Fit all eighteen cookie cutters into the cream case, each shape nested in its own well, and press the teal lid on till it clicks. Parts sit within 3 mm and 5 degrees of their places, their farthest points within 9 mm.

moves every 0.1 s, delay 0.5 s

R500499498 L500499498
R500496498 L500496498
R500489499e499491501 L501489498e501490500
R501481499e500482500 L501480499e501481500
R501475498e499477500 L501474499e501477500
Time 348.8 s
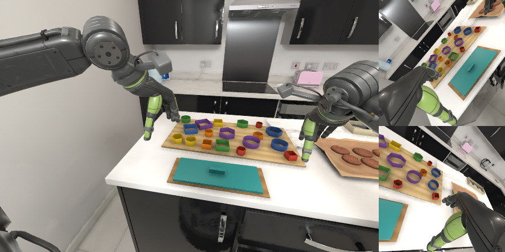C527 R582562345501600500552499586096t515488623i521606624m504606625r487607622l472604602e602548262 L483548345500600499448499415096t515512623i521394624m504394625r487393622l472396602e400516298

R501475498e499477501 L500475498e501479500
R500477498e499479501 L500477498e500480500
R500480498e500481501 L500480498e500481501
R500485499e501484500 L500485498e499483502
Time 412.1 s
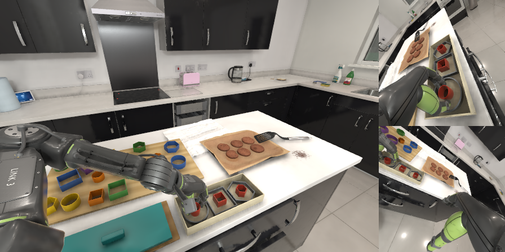C527 R604559289500600500484500599096t515488623i521606624m504606625r487607622l472604602e628559211 L504615334501600499422501438036t515480624i524429626m507431625r490457557l479459552e409549324

L496480501501499500500r500500502l500500502
L491470504500496500500r500500502
L482470509500491500500t500506500i500494500m500495500r500500502l500500502
L469479517500486500500m500495500r500500502e476504480
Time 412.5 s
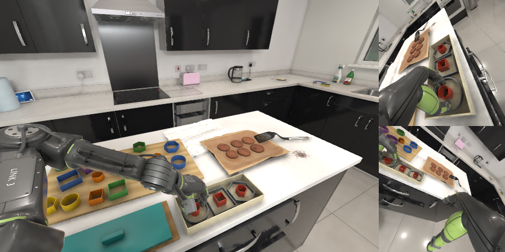C527 R604559289500600500484500599096t515488623i521606624m504606625r487607622l472604602e628559211 L504614334501600499422501438039t515480624i524427626m507427625r490460562l478460555e409549324

L461489522500483500500e474510477
L460495523500482500500l501500501
L460498523500481501500
L460499521500481501500
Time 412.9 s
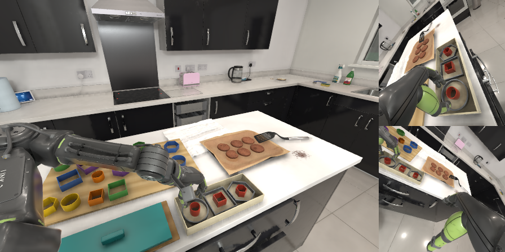C527 R604559289500600500484500599096t515488623i521606624m504606625r487607622l472604602e628559211 L500604336501600500427501432043t515482624i524424626m507424625r490460564l478460557e405548320

L458499517500482501500l500501501
L457499514500482501500
L456499509500482500500
L454499504500482500500
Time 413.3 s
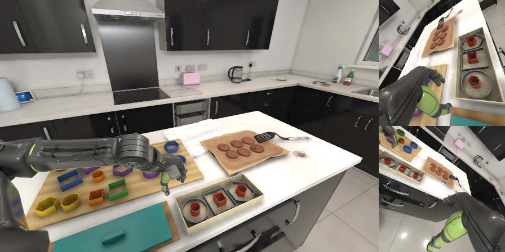C527 R605559289500600500484500599096t515488623i521606624m504606625r487607622l472604602e629559211 L484601347502600500447501415052t515487624i524420626m507420625r490460566l479460559e395554310

L454499499500482501500e489523473
L455500494500481501500
L456499490500481501500
L456499486500482501500
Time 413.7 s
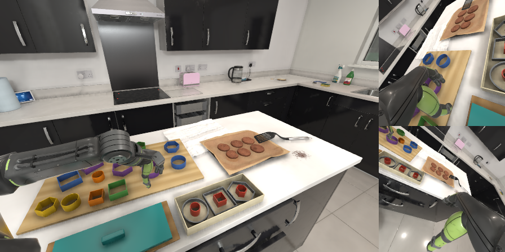C527 R605559289500600500484500599096t515488623i521606624m504606625r487607622l472604602e629559211 L465601353501600500473500404052t515487624i524420626m507420625r490460566l479461560e387562299

L457500484500482501500
L458501484500482501500e497519470
L462504486500484501500e499518472
L468508488499487500500e500513475
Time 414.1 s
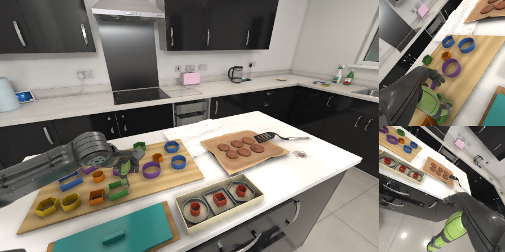C527 R605559289500600500484500599096t515488623i521606624m504606625r487607622l472604602e629560211 L445601352501600500501500400052t515487624i524420626m507420625r490460566l479461560e382572286

L477509491499490500500e500508480
L488510495500494501500
L496507498
L500503499
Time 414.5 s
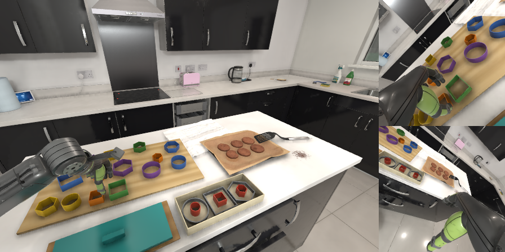C527 R605559289500600500484500599096t515488623i521606624m504606625r487607622l472604602e629559212 L427602346500600501527501404052t515487624i524420626m507420625r490460566l479461560e381580272

hold
hold
hold
hold
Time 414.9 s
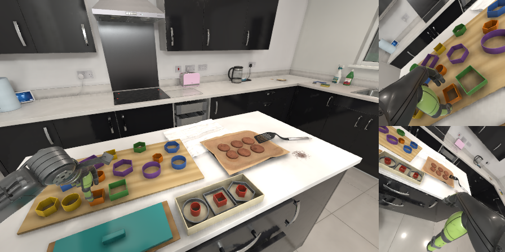C527 R605559289500600500484500599096t515488623i521606624m504606625r487607622l472604602e629560212 L421607344500600500536500407052t515487624i524420626m507420625r490460566l479461560e381583266

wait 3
L502500499
L504501500
L504504500499501500500
L503507500
L501510499
L500511499t500494500i500506500m500506500
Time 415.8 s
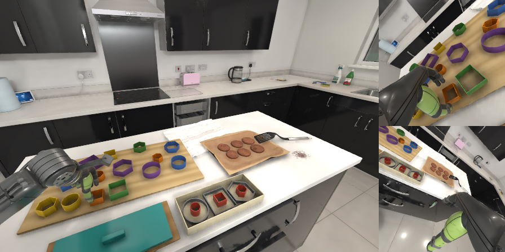C527 R605559289500600500484500599096t515488623i521606624m504606625r487607622l472604602e629560212 L421607344500600500536500407052t515487624i524420626m507420625r490460566l479461560e381583266

L500508499t500497500i500501500m500501500
L500504499t500493500i500503500m500503500r500499499l500499498
Li500505500m500505500r500499500l501500500
Lm500505500r500500501
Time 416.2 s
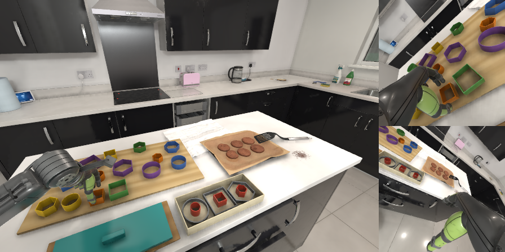C527 R605559289500600500484500599096t515488623i521606624m504606625r487607622l472604602e629560212 L422610344500600499535499406052t515487624i524420626m507420625r490460566l479461560e381582266

Lt500496500i500506500m500505500l500500501
Lt500498500i500501500m500501500
L500498499t500493499i499502499m500502499r500500498l500500498
L500493499t501490498i499503499m500503499r500500497l501500497
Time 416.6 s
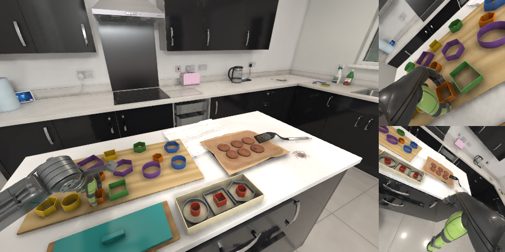C527 R605559289500600500484500599096t515488623i521606624m504606625r487607622l472604602e629560212 L422613344500600499535499406044t515482624i524423626m507423625r490460565l478461559e381582265

L501485499e500502505
L505474500500502499500t501490498i500505499m499505499r500500497l501499497e501500513
L511467501500505499500t500491499r500500497e501493520
L525473504500510500500r500500497l500500498e500488526
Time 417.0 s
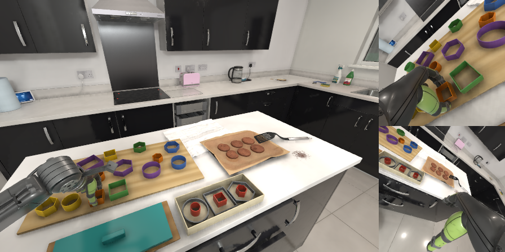C527 R605559289500600500484500599096t515488623i521606624m504606625r487607622l472604602e629560212 L422613344500600499535499406040t515481625i524426626m507426625r490460566l479461559e381582265

L538485507500515501500m500505499r500500497l500500498e501486531
L543493508500518500500
L544496508500519500500r500499497l500499498
L543498507500518500500
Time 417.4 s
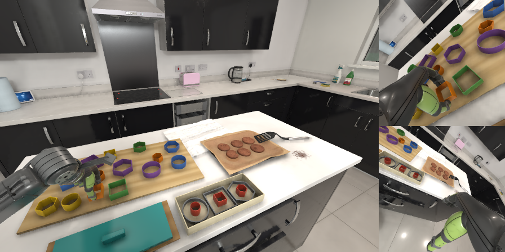C527 R605559289500600500484500599096t515488623i521606624m504606625r487607622l472604602e629559212 L424603344501600499532499405038t515480624i524426625m506426625r490460562l479460556e381581270

L543499507500518499500
L544499506501518499500r499499498l500499498
L544499504501518499500
L544499503500519499500
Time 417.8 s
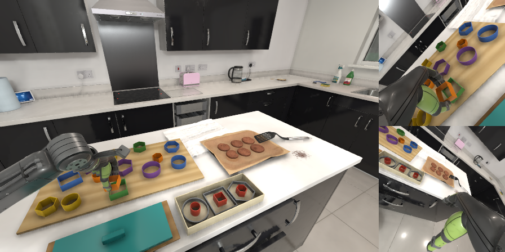C527 R605559289500600500484500599096t515488623i521606624m504606625r487607622l472604602e629559212 L442598347500600499507499400038t515480625i524427625m506427625r491460559l479460553e382574283

L544498501500519500500r500498499
L544498499501518500500
L543499498501518499500
L543499496501518499500e521477524
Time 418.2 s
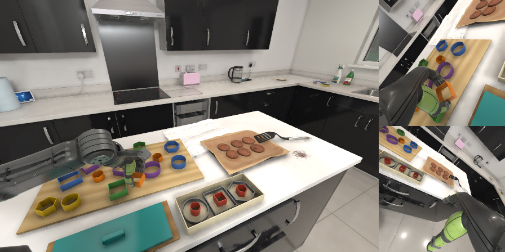C527 R605559289500600500484500599096t515488623i521606624m504606625r487607622l472604602e629559212 L461599350500600499480499402038t515480625i524427625m506427625r490459556l478459551e386564297

L543498495500518499500e525478525
L543497494500518499500e527480524
L543500491500518499500e527482522
L543499490501518499500
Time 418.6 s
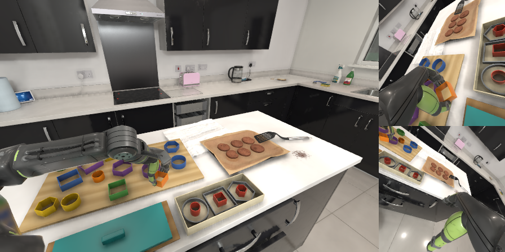C527 R605559289500600500484500599096t515488623i521606624m504606625r487607622l472604602e629559211 L480599350499600500453499412038t515480625i524427625m506427625r490457556l478458551e394554309

L542499490500518500500
L542500490500518500500
L540502491500517499500
L534506492500515499500
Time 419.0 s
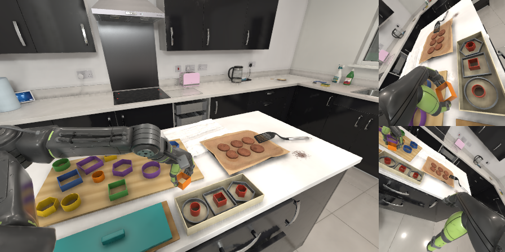C527 R605559289500600500484500599096t515488623i521606624m504606625r487607622l472604602e629559211 L499599348500600500431499428038t515480625i524427625m506427625r490457556l478459551e406545320

L527510493500512499500
L516511495500507499500e516500507
L506509498501503499500
L500505499
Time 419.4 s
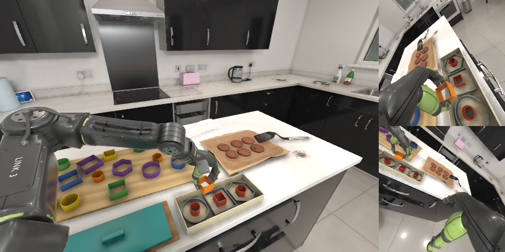C527 R604559289500600500484500599096t515488623i521606624m504606625r487607622l472604602e628559211 L517600344499600500414499449038t515480625i524427625m506427625r490457556l478459551e420540329

L499501499
hold
hold
L500501500501501501500
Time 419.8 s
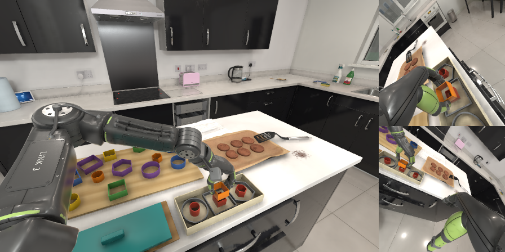C527 R604559289500600500484500599096t515488623i521606624m504606625r487607622l472604602e628559211 L525604342500600500408500460038t515480625i524427625m506427625r490457556l478459551e428540332

L501503500502501503500
L501507500
L500510499501501501500
L499513499
L499515499
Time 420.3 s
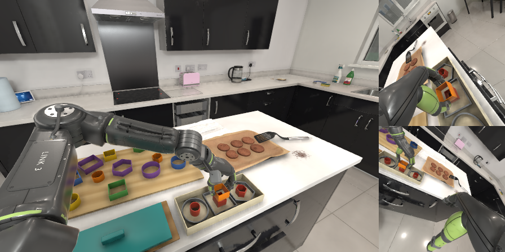C527 R604559289500600500484500599096t515488623i521606624m504606625r487607622l472604602e628559211 L526605342500600500408500460038t515480625i524427625m506427625r490457556l478459551e428540332

L499513500
L499510499
hold
hold
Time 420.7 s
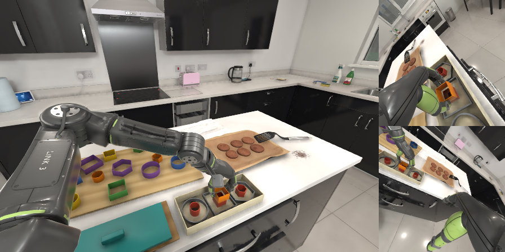C527 R604559289500600500484500599096t515488623i521606624m504606625r487607622l472604602e628559211 L526609343497600503408498462038t515480625i524427625m506427625r490457556l478459551e430541333

hold
hold
hold
L499499500
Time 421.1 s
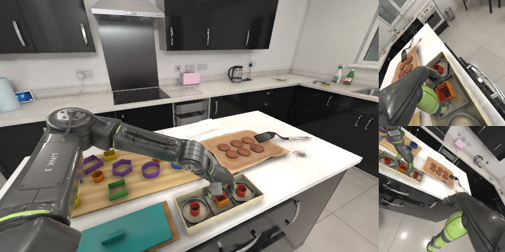C527 R604559289500600500484500599096t515488623i521606624m504606625r487607622l472604602e628559211 L526614342497600502408498462038t515480625i524427625m506427625r490457556l478459551e431544334

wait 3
L499499499t501495499i500502500m500502499
Lt500501500i500501500m500501500
Lt500502500i500498500m500498500
L499499499t500504500i500496500m500496500
hold
Li500498500r500501501l500501501
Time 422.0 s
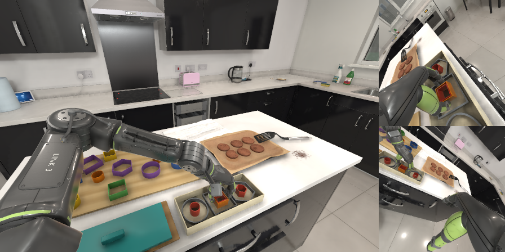C527 R604559289500600500484500599096t515488623i521606624m504606625r487607622l472604602e628559211 L526614343497600502408498462038t515480625i524427625m506427625r490457556l478459551e431544334

Lr500501502l501503503
Lr500502506l500502505
L499496499t500503500i500497500m500497500r500501504
L499490499l500500503
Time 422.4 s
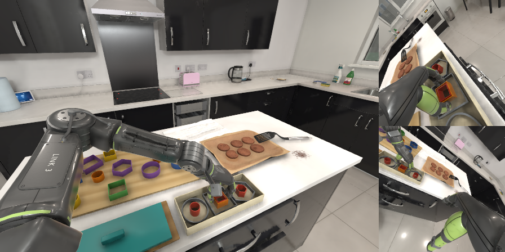C527 R604559289500600500484500599096t515488623i521606624m504606625r487607622l472604602e628559211 L526614343497600502408498462044t515483625i524424625m506424625r490457556l478459551e431544334

L496480502t500502500r500500502
L490470506500499500500l501500502e489486493
L480470514r500500502
L468480525500499500500r500500502l501500502
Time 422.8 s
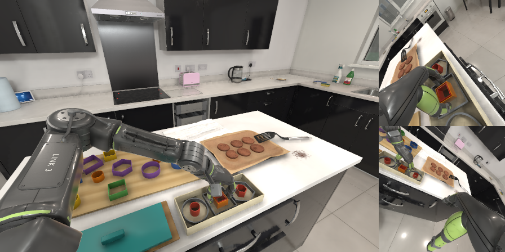C527 R604559289500600500484500599096t515488623i521606624m504606625r487607622l472604602e628559211 L526614343497600502408498462047t515485625i524423625m506422625r490459560l478461555e431544334

L460491532499499500500r500500502l500500502
L457496535499499499500r500500502
L457499535499498499500r500500502
L458499534e478510487
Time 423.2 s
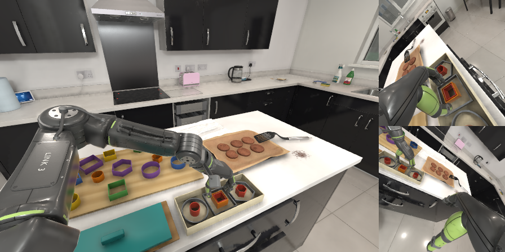C527 R604559289500600500484500599096t515488623i521606624m504606625r487607622l472604602e628559211 L523605345497600503408499461052t515487625i524420625m506420625r490459562l479461557e425540331

L459499533500499500500r500501501e482507488
L459499533500499500500e487507491
L458499533500498500500e490507493
L458499533e493505495
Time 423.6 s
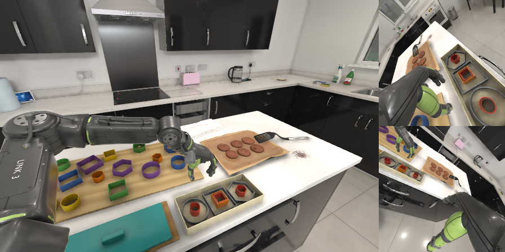C527 R604559289500600500484500599096t515488623i521606624m504606625r487607622l472604602e629560211 L506601359499600501409499459052t515487625i524420625m506420625r490459565l479461559e412546325

L459500533500499500500
L460500533500499500500
L463504529500499500500
L470507524500499500500
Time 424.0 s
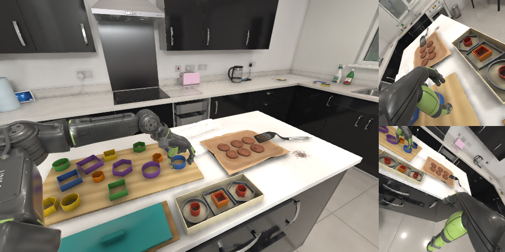C527 R604559289500600500484500599096t515488623i521606624m504606625r487607622l472604602e629559211 L488601374499600500410499457052t515487625i524420625m506420625r490460566l479461559e405549320

L480509516
L490510508
L497507502
L499502499
